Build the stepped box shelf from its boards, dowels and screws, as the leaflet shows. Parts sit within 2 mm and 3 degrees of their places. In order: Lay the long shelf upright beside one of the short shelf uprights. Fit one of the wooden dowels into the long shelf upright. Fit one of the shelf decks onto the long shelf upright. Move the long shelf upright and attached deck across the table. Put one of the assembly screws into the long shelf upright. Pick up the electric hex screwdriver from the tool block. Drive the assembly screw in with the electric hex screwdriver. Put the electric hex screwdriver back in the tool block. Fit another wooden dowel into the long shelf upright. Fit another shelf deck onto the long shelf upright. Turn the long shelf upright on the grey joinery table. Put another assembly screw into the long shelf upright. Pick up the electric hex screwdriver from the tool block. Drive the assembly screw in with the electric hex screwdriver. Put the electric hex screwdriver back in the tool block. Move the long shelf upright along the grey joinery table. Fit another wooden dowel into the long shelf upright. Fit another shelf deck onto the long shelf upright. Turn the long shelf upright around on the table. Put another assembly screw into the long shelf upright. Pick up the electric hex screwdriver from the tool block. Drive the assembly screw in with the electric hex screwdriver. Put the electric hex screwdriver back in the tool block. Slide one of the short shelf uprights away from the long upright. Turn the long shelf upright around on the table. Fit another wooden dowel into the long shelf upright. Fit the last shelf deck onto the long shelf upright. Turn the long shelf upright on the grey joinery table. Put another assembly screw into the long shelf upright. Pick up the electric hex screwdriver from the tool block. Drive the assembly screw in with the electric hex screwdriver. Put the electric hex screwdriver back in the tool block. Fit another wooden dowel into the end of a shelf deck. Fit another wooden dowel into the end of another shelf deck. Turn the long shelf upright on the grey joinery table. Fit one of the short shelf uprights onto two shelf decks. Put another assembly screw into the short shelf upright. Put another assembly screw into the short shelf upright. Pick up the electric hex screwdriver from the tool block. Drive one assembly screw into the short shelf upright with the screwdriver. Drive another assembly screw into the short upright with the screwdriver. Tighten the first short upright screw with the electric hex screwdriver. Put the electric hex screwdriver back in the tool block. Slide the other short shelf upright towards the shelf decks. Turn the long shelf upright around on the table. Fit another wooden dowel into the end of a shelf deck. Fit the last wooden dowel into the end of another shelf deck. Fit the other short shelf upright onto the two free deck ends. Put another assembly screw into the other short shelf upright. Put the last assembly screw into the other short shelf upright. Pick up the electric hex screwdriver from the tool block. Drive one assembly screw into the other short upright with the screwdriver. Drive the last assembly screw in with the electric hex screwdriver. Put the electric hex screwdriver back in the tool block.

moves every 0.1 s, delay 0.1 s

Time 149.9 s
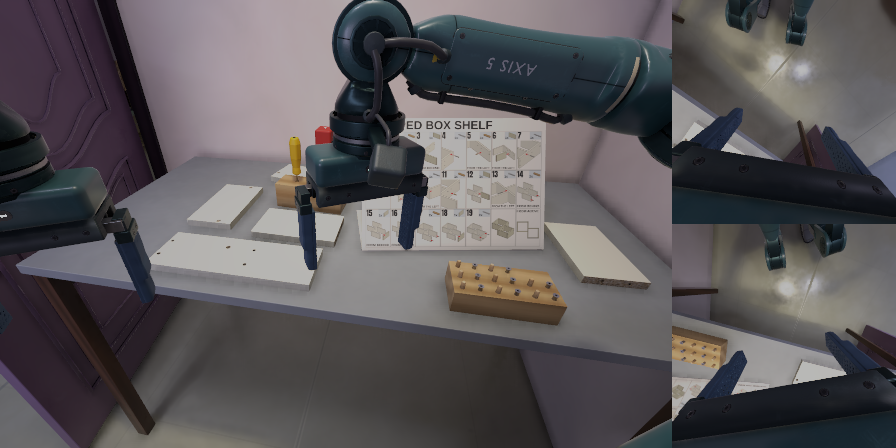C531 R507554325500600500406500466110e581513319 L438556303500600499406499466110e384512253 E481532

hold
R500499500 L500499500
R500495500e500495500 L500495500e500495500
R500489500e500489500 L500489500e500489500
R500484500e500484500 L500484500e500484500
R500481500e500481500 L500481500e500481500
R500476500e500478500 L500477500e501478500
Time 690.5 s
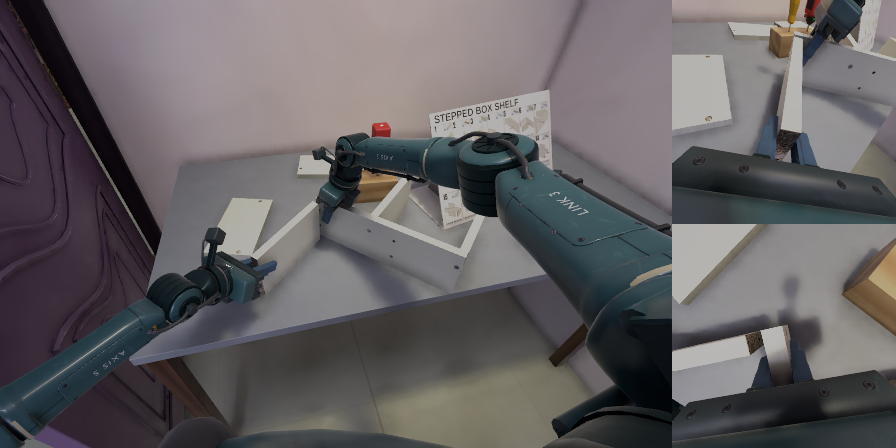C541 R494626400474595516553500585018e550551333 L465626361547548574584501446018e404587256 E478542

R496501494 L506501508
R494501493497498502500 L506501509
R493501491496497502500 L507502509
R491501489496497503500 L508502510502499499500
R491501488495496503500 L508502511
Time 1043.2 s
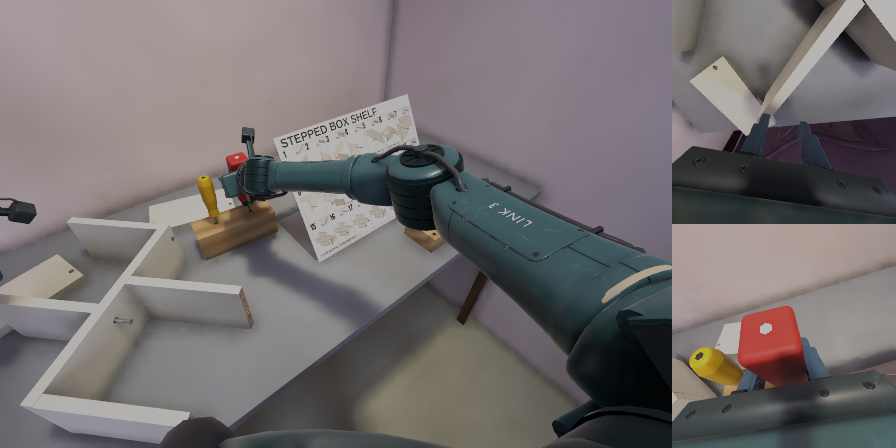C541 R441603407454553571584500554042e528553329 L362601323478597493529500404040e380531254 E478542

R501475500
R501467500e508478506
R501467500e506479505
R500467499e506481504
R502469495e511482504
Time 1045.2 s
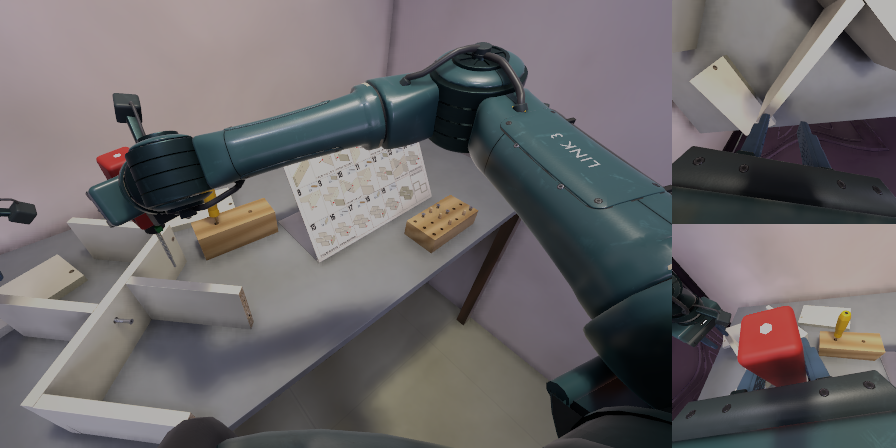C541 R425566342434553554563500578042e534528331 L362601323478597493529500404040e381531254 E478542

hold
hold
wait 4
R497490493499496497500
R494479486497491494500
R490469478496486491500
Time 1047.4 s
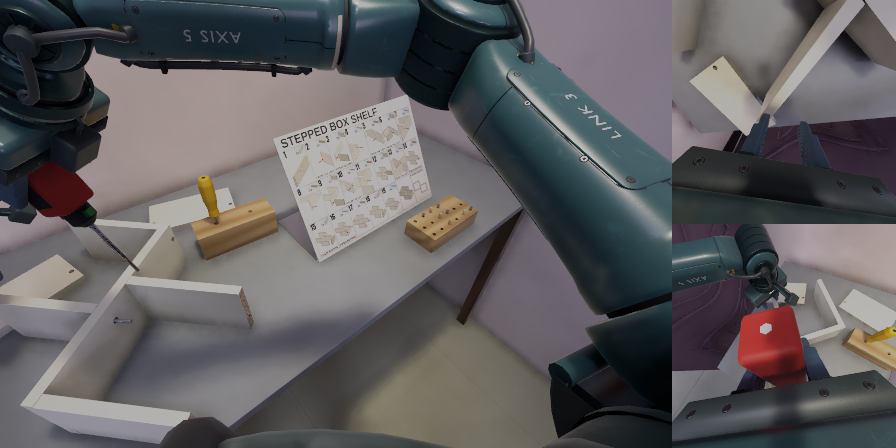C541 R417548321439577515521498598042e525514325 L362601323478597493529500404040e381531254 E478542

hold
hold
B500499501
B500497504
B500492508
R501499500 B501487513
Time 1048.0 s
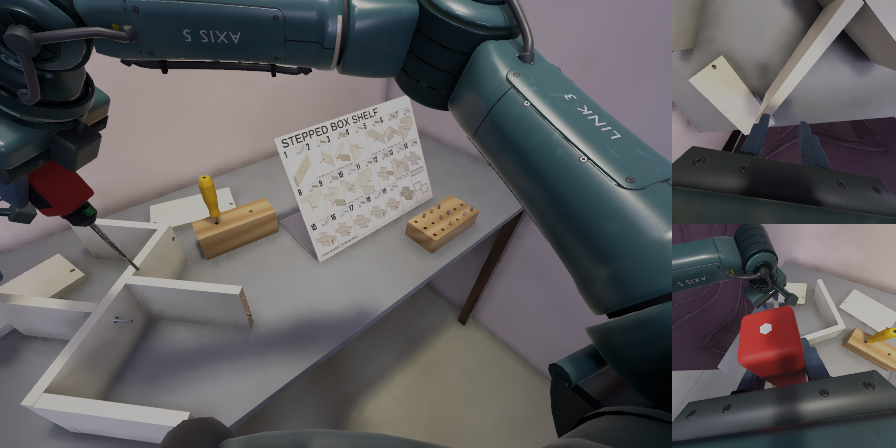C541 R417548321439578515522498598042e525514325 L362601323478597493529500404040e380531255 E478542

B502483518
B502479522
B503475526
B503472529
B503470532
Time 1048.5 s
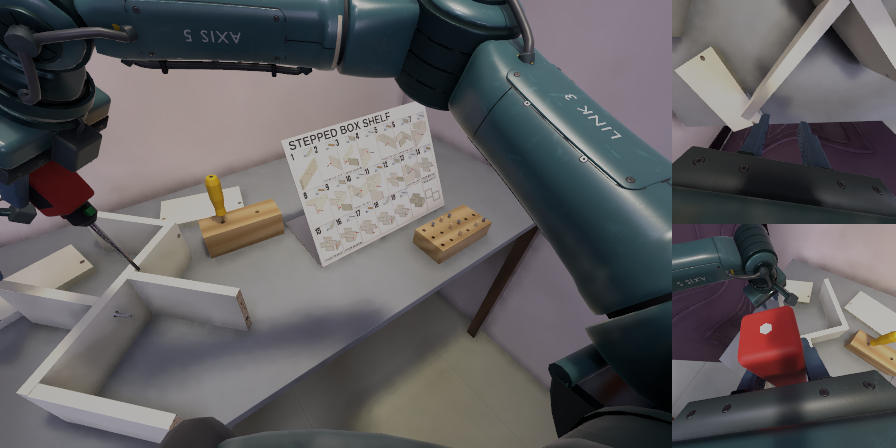C541 R417548321439578515522498598042e525514325 L362601323478597493529500404040e381531254 E478542

B504468534
B504465536
B504463538
B504463539
B505463540
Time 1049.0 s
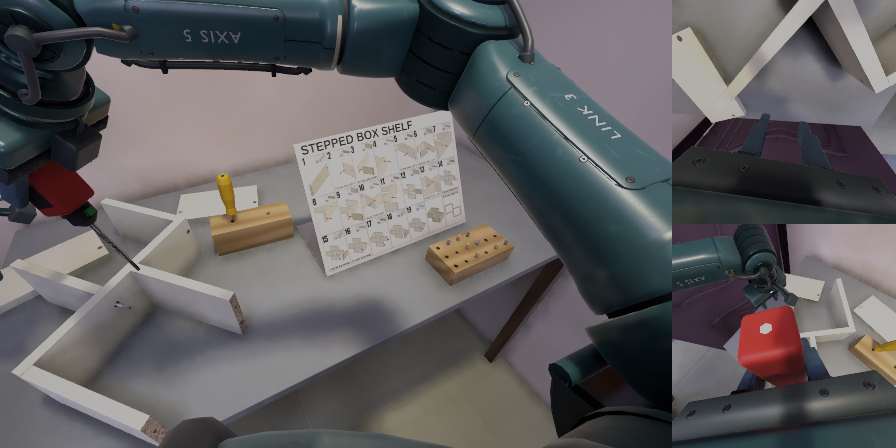C541 R417548321439577515522498598042e524514324 L362601323478597493529500404040e379531255 E478542

B505462540
B504463539
B504464537
B504466536
B504467534
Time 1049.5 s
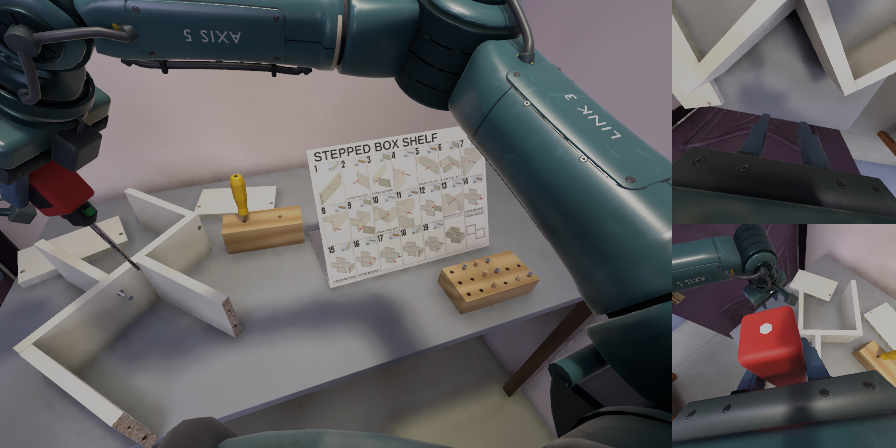C541 R417548321439577515522498598042e525514324 L362601323478597493529500404040e379531255 E478542

B503470531
B503473528
B503477525
B502480521
B501484517
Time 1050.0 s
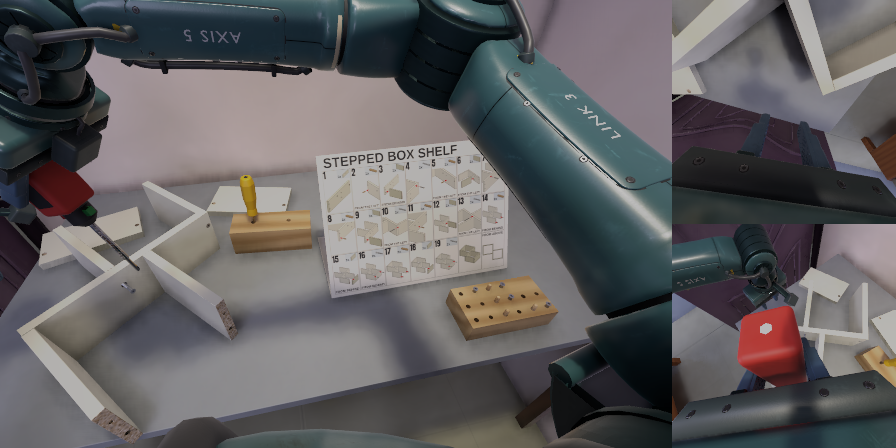C541 R417548321439577515522498598042e525514325 L362601323478597493529500404040e380531255 E478542

B501488512
B501493508
B500497503
hold
hold
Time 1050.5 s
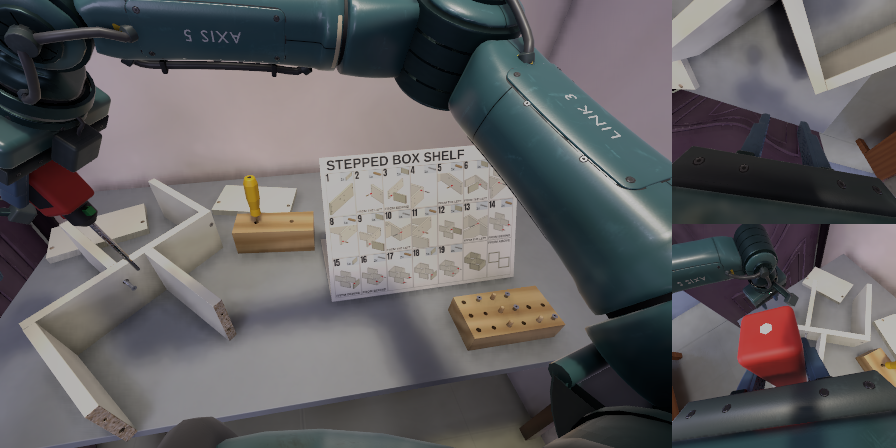C541 R417548321439577515521498598042e525514325 L362601323478597493529500404040e381531254 E478542

hold
hold
R503501498505493498500
R507503496510485496500
R510506495513479494500
R511508494516475492500
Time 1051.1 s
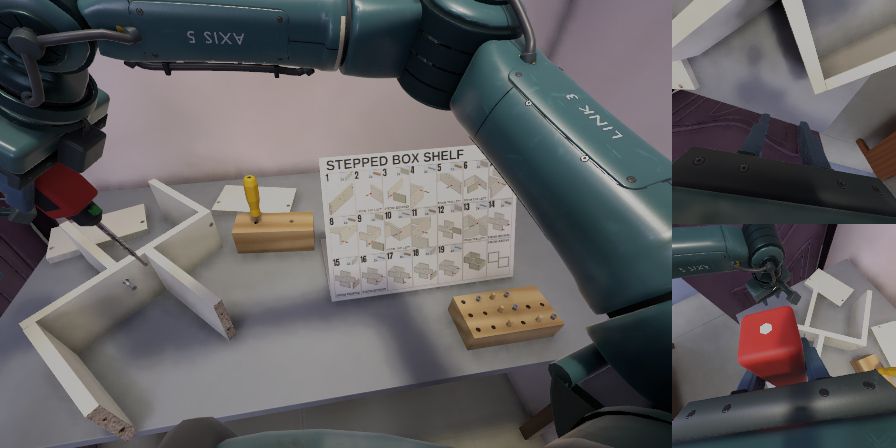C541 R418549321439578514511491599042e526514326 L362601323478597493529500404040e381531254 E478542

R511511494518474492500
R511513494518473492500
R511516495518473492500
R511518495518473492500
R510521495518473492500
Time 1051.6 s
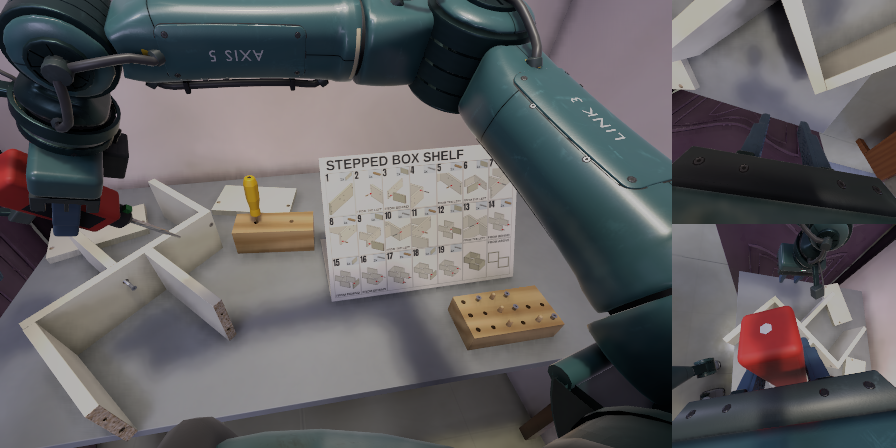C541 R424556318445582512461462584042e528515327 L362601323478597493529500404040e381531254 E478542

R510523496517473492500
R509526496517473492500
R509529497518473492500 L502500501
R509532497518473492500 L513500509501497502500
R509533498518473492500 L526500519501494505500
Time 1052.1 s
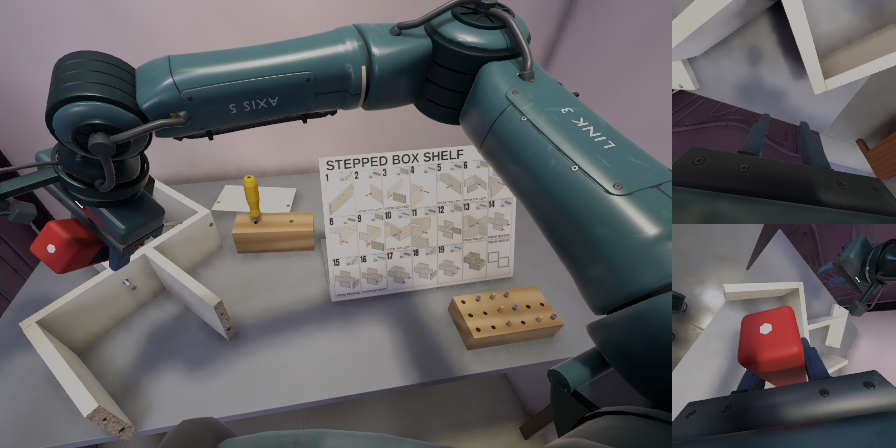C541 R429570316450586514422449538042e529519328 L363601324478597493529500404040e381531254 E478542

R509536499518473492500e497504500 L539500529502491508500
R509539499518473493500 L546500533504488509500
R508541500518474493500 L550500534505486509500
R507544500517474492500 L552500533505485508500
R507546501518473492500 L553502531505485506500
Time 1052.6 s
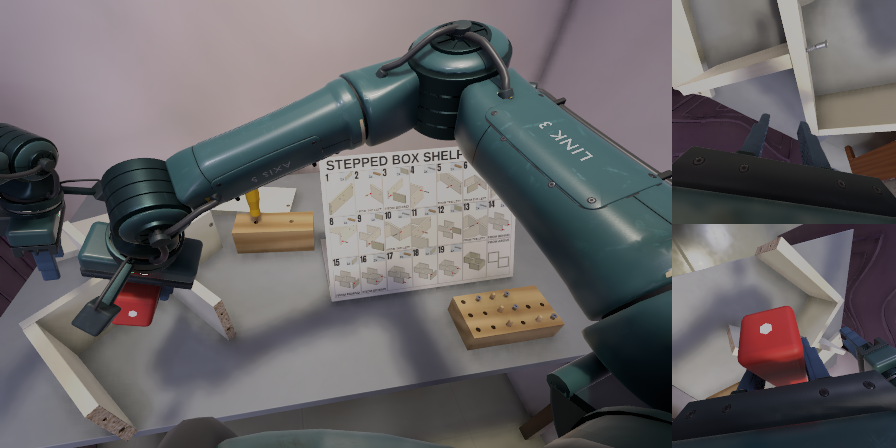C541 R433588316454587519411457483042e528523329 L380601337468594493543508410040e393531270 E478542

R507549502518473492500 L551504527505485505500
R506551502517474492500 L543504521505487504500
R506550503517475493500 L532504515503491502500
R505542502514479494500 L517502508502495501500
R504531502510485496500e490510496
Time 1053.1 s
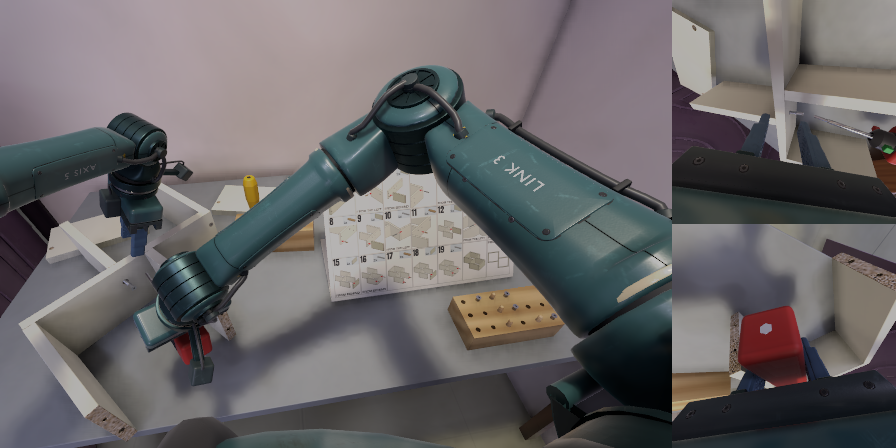C541 R436618317455586526432487428042e522533328 L407602352460591491564521426040e416536284 E478542

R502516501505492498500e493504497
R501504500502497499500e497503499
R500499500e498500499 L500500500
hold
hold
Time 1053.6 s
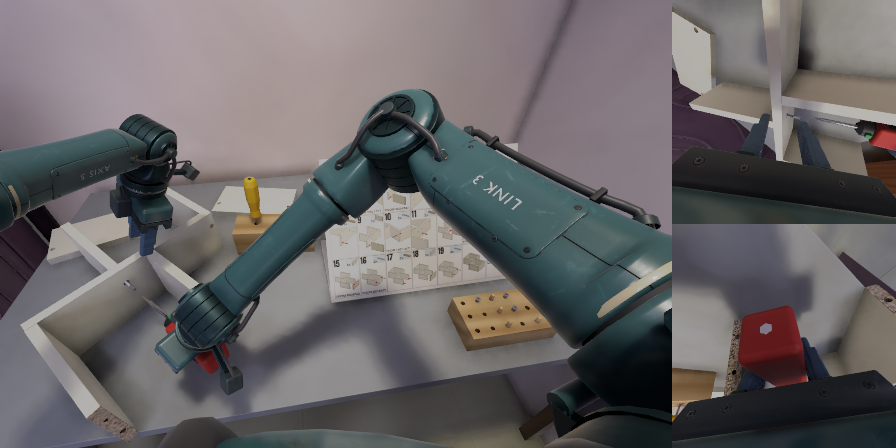C541 R437627318455585528443497418042e519537327 L408603353460591492565522428040e417537285 E478542

hold
hold
hold
R500498500
hold
hold
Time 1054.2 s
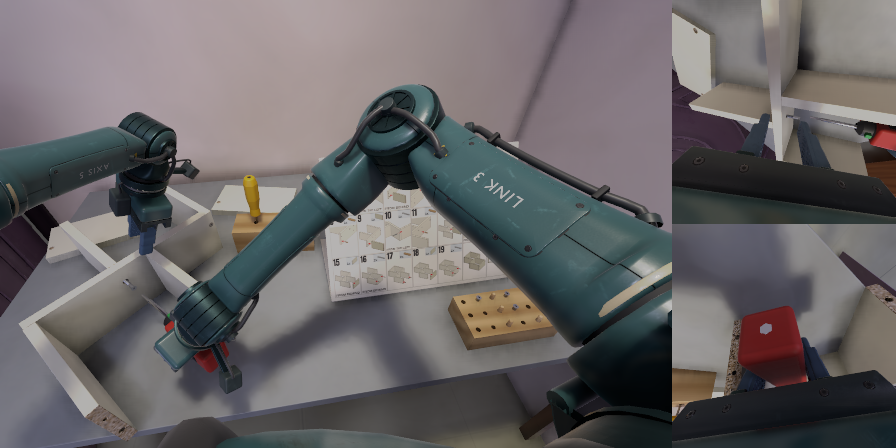C541 R437626318455585528443497418042e519536327 L408602353460591492565522427040e417536285 E478542

hold
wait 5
R497497500 L495499497504499494500
R493496500 L489499493509498487500
R494496499 L483497490513497481500
R498498499 L482497489516497477500
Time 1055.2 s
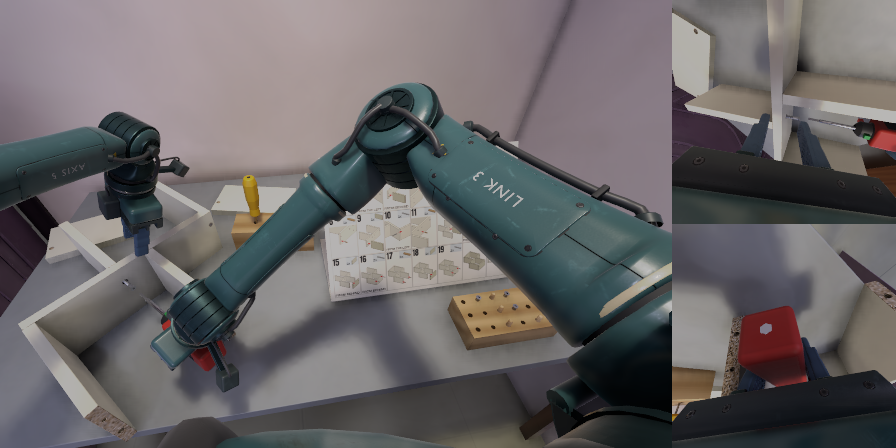C541 R436625318455585527443497418042e518535326 L406602351468595497568521430040e408535281 E478542

L482496488518496475500
L481497487518496474500
L481497488517496475500
L481498488516496476500e470515455
L485498490513497481500
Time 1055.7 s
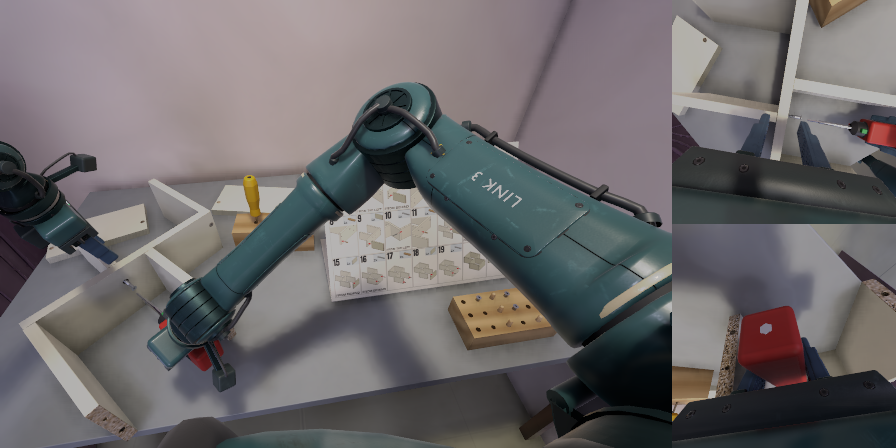C541 R435625318455585527443497418042e518535326 L397601345507597524578510439040e381538256 E478542

L489499493510498487500
L494500497505499493500
hold
hold
L501500499500500500500
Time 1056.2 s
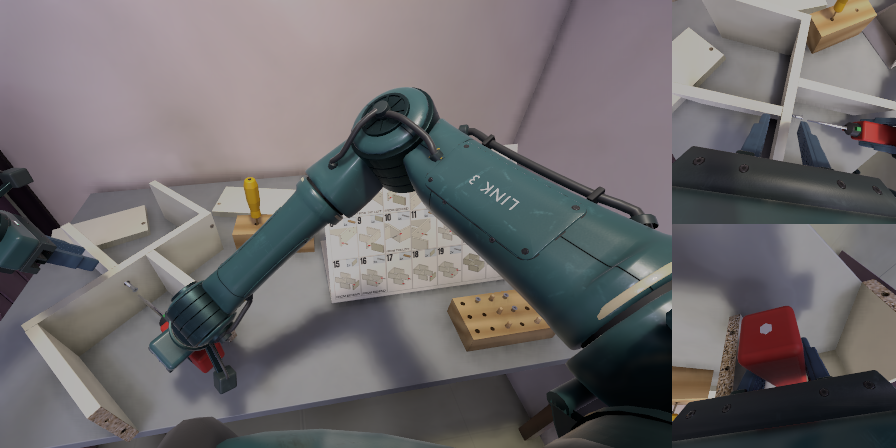C541 R435627318455585527443497418042e517536326 L391602342529586542582500443040e375544244 E478542

hold
hold
R500499500
hold
L500500500
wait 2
L501510498
L502521496
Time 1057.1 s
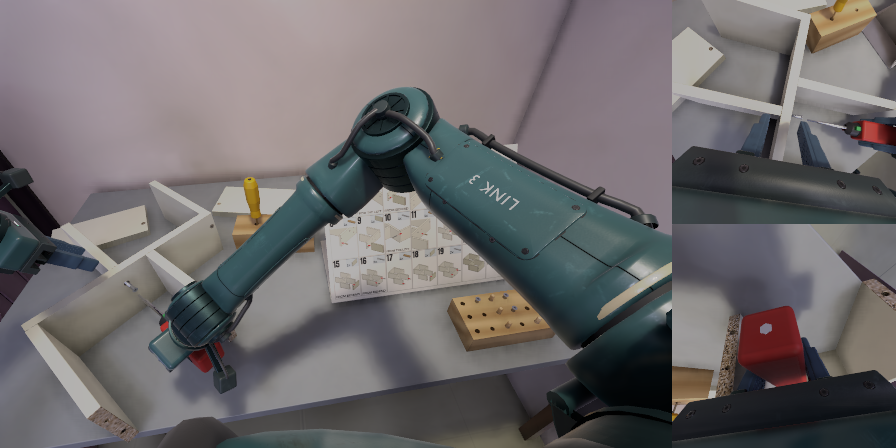C541 R435626318455585528443497418042e517536326 L391602341529586542582500443040e375544244 E478542

L502529496
L501531497
L501532498
L500531499
L500526500
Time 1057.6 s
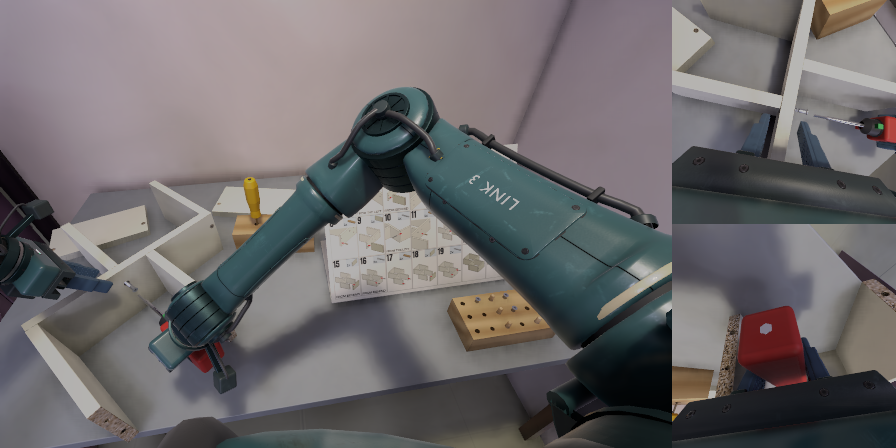C541 R435626318455585528443497418042e517536326 L392615340529586542582499443040e376550244 E478542

L500520500
L500511500
hold
hold
hold
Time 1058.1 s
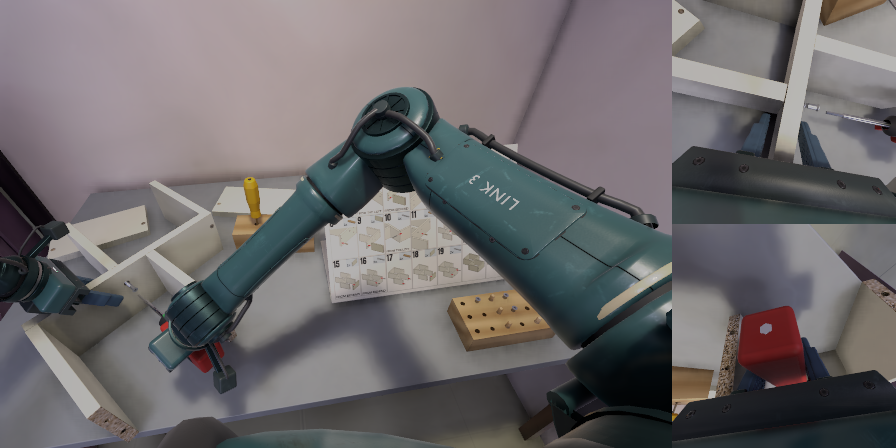C541 R435627318455585528443497418042e517536326 L392625340529586542582500443040e378555246 E478542

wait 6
R499498502 L501500500500501500460
R498497504
R498497504
hold
hold
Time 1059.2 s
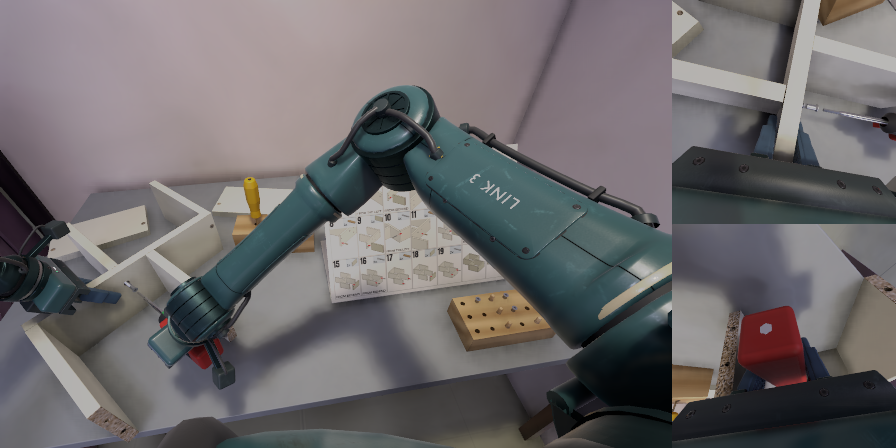C541 R435626319455585527443497418042e517536326 L392625340530586541582500442018e378555246 E478542

hold
hold
hold
hold
hold
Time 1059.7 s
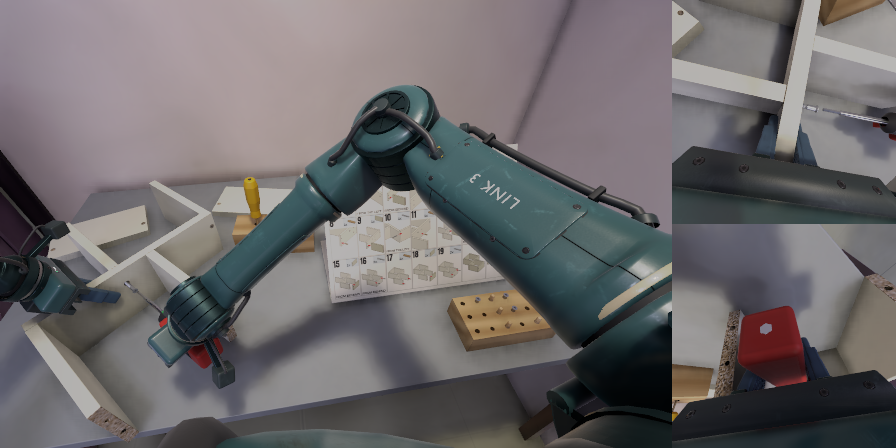C541 R434626319455585528443497418042e517536326 L392625340530586542582500442018e378555246 E478542

hold
hold
R498499501
R495499502
R495499501
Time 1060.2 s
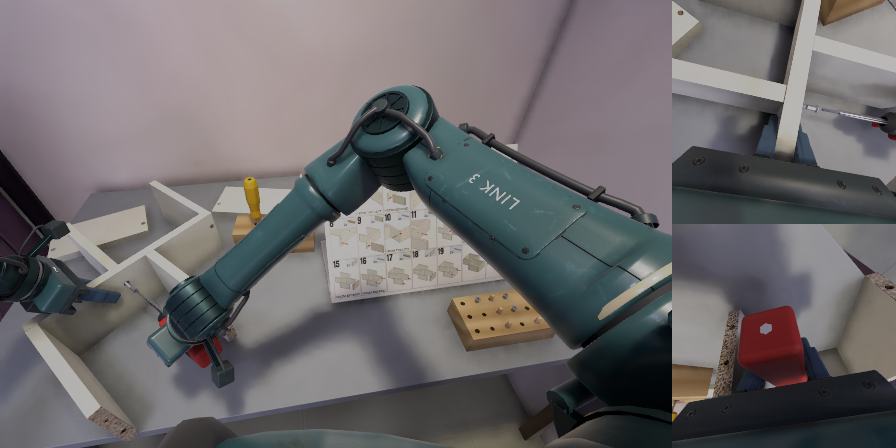C541 R434626319455585528443497418042e517536326 L392625340530586542582500442018e378555246 E478542

R497498501
R498498501
R498498502
R498499502
R497499502 L500500500
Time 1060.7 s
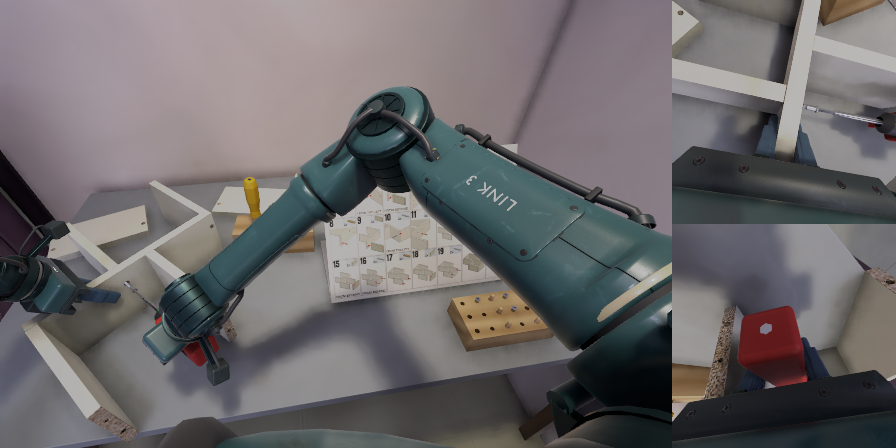C541 R432626320455585527443497418042e516536325 L392625340530586542582500442018e378555246 E478542

R497499503
R496499504
L502500499
R496498504 L503500498500501499500
L504500497
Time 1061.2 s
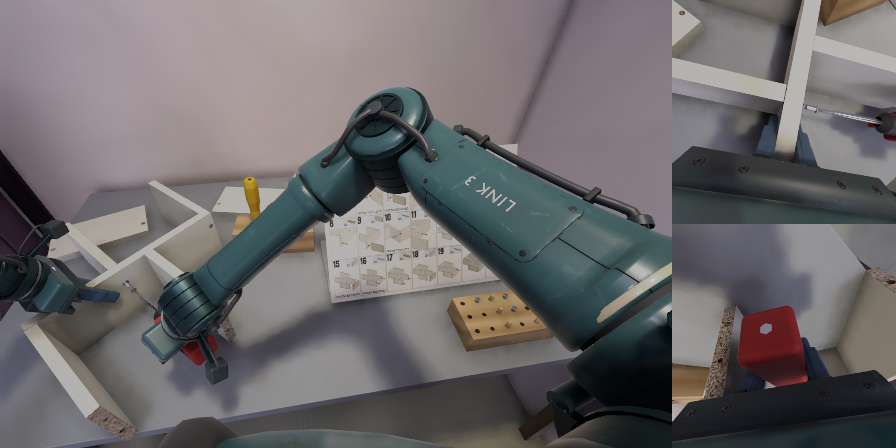C541 R432626320455585527443496418042e516536325 L392625340529586542582500442018e378555246 E478542

R496498504 L505500497500502499500
L506500497
L507500496
R497498503 L507500496500503499500
hold
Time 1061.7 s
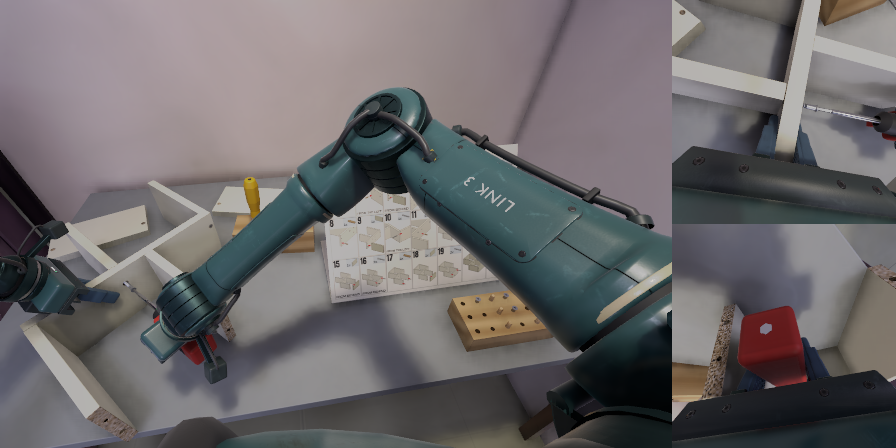C541 R432626320455585528443497418042e515536325 L392625340529586542582500443018e378555245 E478542

hold
hold
hold
hold
R496498503
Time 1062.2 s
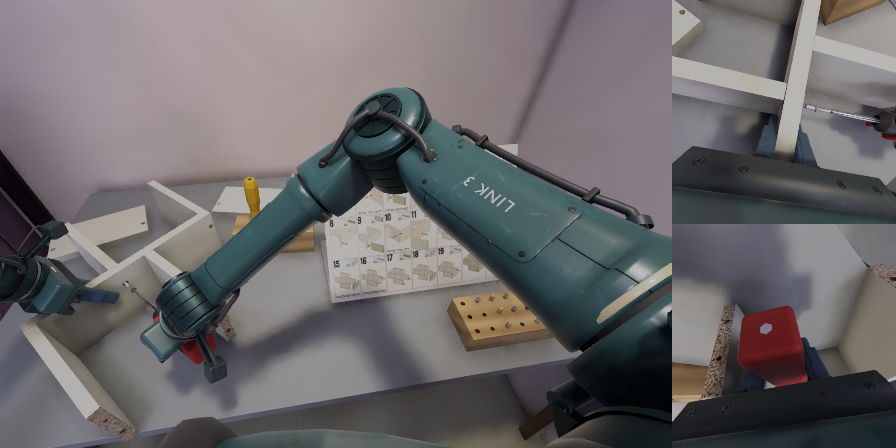C541 R431626320455585528443497418042e515536325 L392625340529586542582500443018e378555245 E478542

hold
R496498504
hold
R495498504
hold
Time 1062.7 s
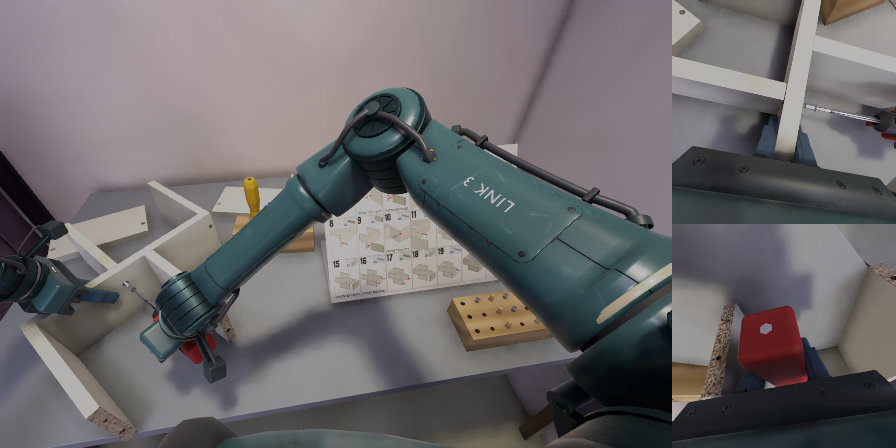C541 R431626321456585528443497418042e515536325 L392625340529586542582500443018e378555245 E478542

hold
R495498504
R495498504500500501500
R495498505
hold
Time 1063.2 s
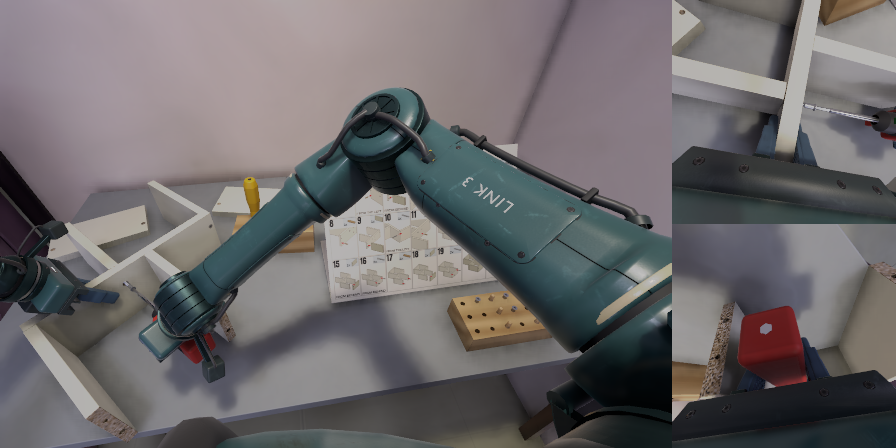C541 R431626321456585528443498418042e515536324 L392625340529586542582500443018e377555245 E478542

hold
R495498503
hold
hold
hold
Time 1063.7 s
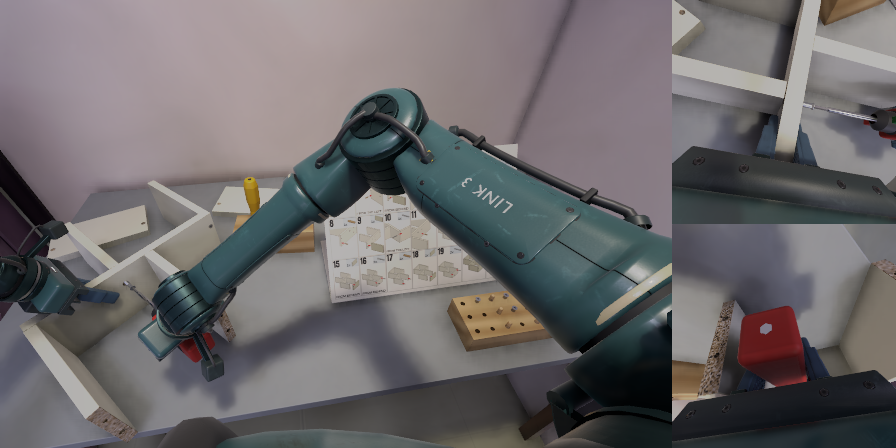C541 R431626321456585529443498418042e514536324 L392625340529586542582500443018e378555245 E478542

hold
hold
hold
R496498502
hold
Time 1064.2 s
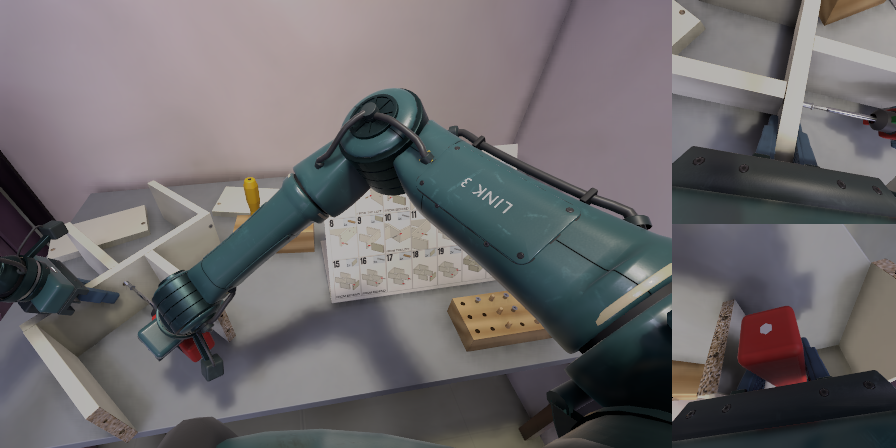C541 R430626321456585528443498418042e514536324 L392625339529586542582500443018e378555245 E478542

R496498503
hold
R495498503
hold
R495498504
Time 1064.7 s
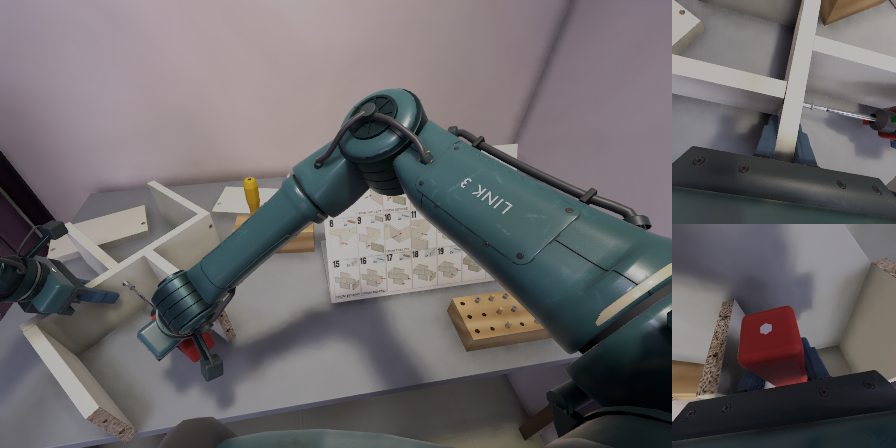C541 R430626321456585529443498418042e514536324 L392625339529586542582500443018e377555245 E478542

hold
R495498504
hold
R494498504
hold
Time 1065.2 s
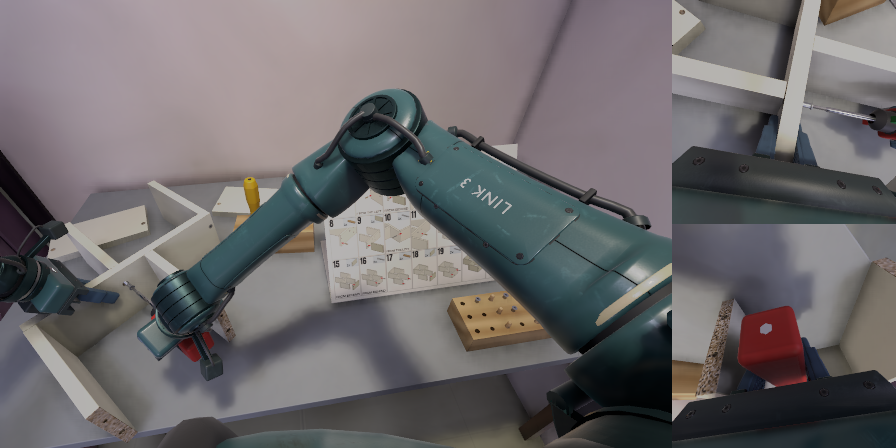C541 R430626322456585529443498418042e514536324 L392625340529586542582500443018e377555245 E478542

R494498504
hold
R494498505
hold
R494498505
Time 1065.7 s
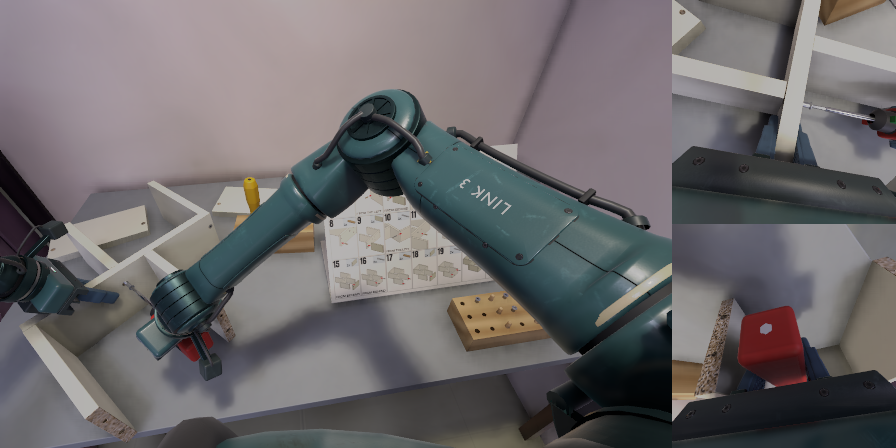C541 R430626322456585529443498418042e514536324 L392625340529586542582500443018e377555245 E478542

hold
R494498505
R493498505
hold
hold
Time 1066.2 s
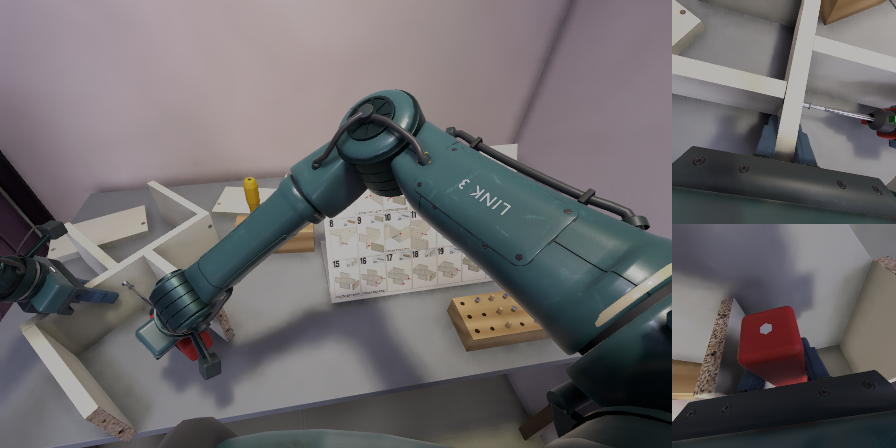C541 R429626322456585529443498418042e513536324 L391625340529586542582500443018e377555245 E478542

R494498505
hold
R494498505
R494498505
R494498505
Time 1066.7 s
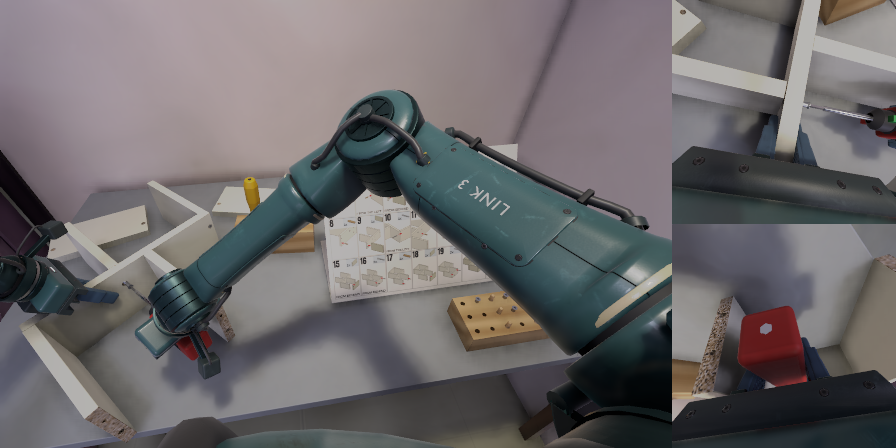C541 R429626322456585529443499418042e513536324 L392625340529586542582500443018e378555245 E478542

R493498505
hold
hold
hold
R493498505
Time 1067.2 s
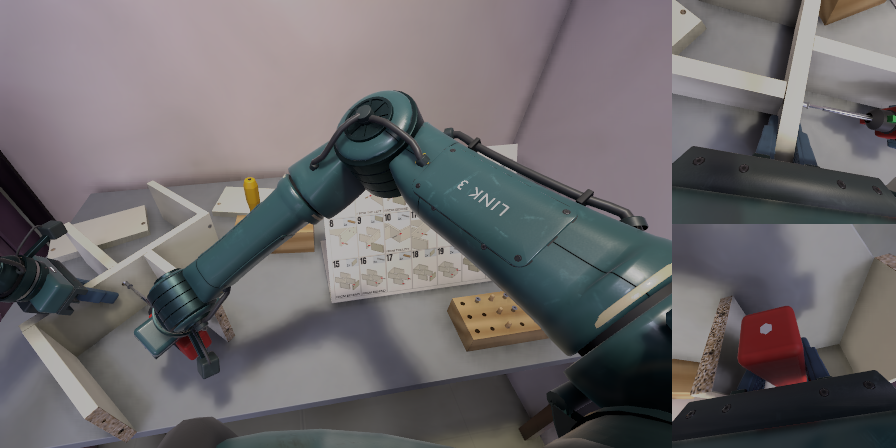C541 R429626322456585529443499418042e513536324 L391625340529586542582500443018e378555245 E478542

hold
R494498505
R494498505
hold
R494498505
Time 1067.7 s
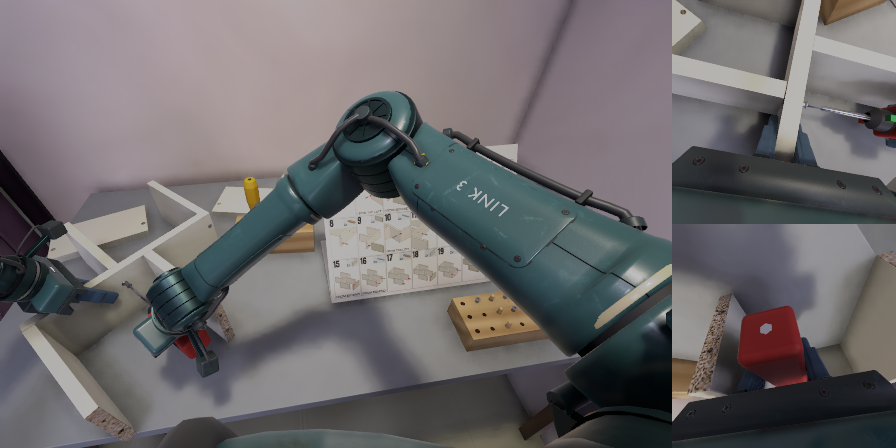C541 R428626323456585529443499418042e513537323 L391625340529586542582500443018e378555245 E478542

hold
R494498505
hold
R493498505
hold
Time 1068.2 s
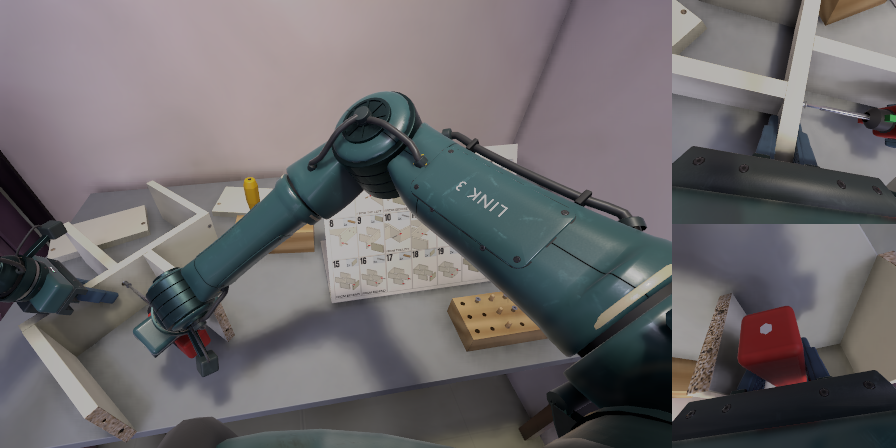C541 R428626323456585529443499418042e512537323 L391625340529586542582500443018e378555245 E478542

hold
R493498505
hold
hold
hold
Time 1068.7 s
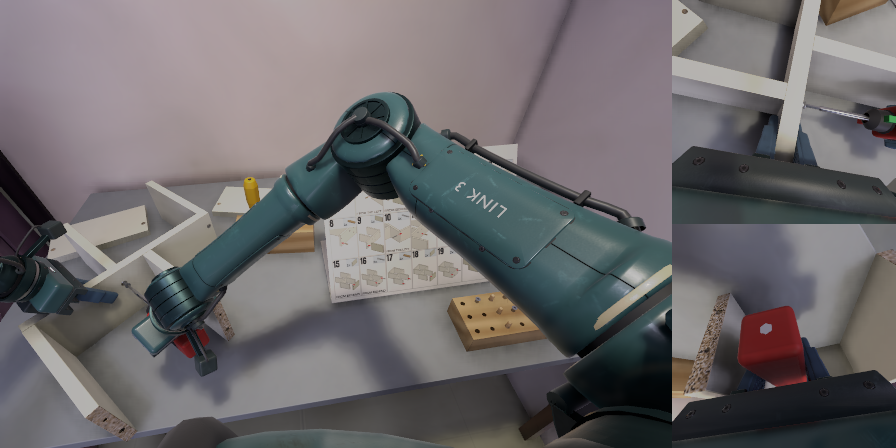C541 R427626323456585529444499417042e512537323 L391625340529586542582500443018e378555245 E478542

R494498505
R494498505
hold
R494499505
hold
